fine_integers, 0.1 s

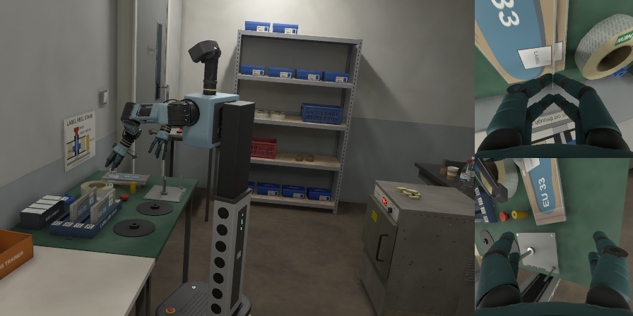R 418 -128 981, 4 46 -89, 21 -87 -44, 112, tips 19 -66 131, 19 66 131, -19 66 131, -19 -66 131. L 581 59 923, 35 41 -85, -41 88 25, 0, tips 19 4 132, 19 -7 131, -19 -6 130, -19 6 130. Base. Camera -783 1649 1533, 36 -90 -25, -92 -39 8
41775,-12804,98094,-26572,-2719,-1177,11170,1866,-6628,13096,1857,6601,13094,-1857,6570,13102,-1857,-6595,13135,58052,5867,92312,-4917,26164,4854,0,1857,442,13151,1857,-724,13122,-1857,-600,13010,-1857,572,13048,0,0,0

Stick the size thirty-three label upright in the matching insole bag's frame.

41767,-12830,98088,-26588,-2722,-1178,11170,1865,-6625,13100,1857,6567,13092,-1857,6538,13098,-1857,-6588,13141,58139,5620,91536,-4826,26171,4728,0,1857,-181,12929,1857,276,12622,-1857,0,12710,-1857,-137,12748,0,3,2
